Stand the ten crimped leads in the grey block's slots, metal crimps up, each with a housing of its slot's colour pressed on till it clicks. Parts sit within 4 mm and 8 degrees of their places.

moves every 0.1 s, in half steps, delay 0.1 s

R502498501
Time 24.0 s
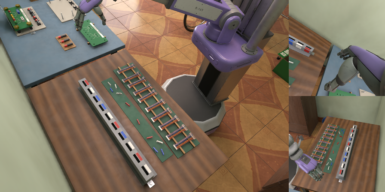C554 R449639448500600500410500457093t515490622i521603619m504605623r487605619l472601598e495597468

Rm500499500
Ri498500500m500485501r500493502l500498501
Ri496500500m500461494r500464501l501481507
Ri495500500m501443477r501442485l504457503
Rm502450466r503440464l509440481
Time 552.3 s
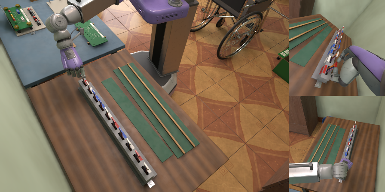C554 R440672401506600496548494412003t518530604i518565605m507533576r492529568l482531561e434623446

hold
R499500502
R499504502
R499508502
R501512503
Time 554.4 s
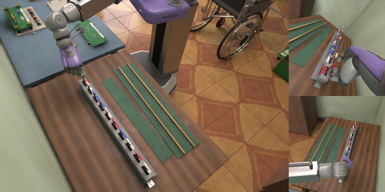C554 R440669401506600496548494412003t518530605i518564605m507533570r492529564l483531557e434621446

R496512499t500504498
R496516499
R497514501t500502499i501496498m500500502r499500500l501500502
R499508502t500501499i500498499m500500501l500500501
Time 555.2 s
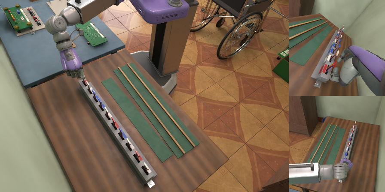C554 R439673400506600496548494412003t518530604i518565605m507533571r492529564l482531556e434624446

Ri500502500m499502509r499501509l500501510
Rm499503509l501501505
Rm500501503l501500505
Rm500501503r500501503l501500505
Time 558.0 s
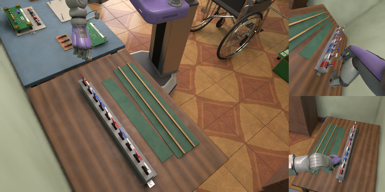C554 R443658415477597489544500410019t517521605i517575605m506536587r491531578l482532570e452610465

hold
hold
hold
hold
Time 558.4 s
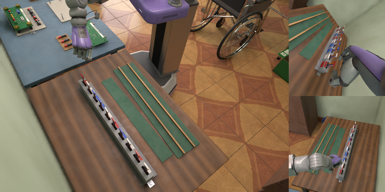C554 R443658415477597489544500410019t517521605i517575605m506536587r491531578l482532570e452610465

hold
hold
hold
hold
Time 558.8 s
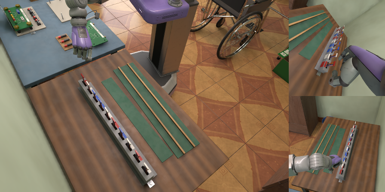C554 R443658415477597489544500410019t517521605i517575605m506536587r491531578l482532570e452610465

hold
hold
hold
hold
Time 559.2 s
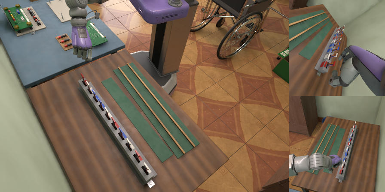C554 R443658415477597489544500410019t517521605i517575605m506536587r491531578l482532570e452610465

done
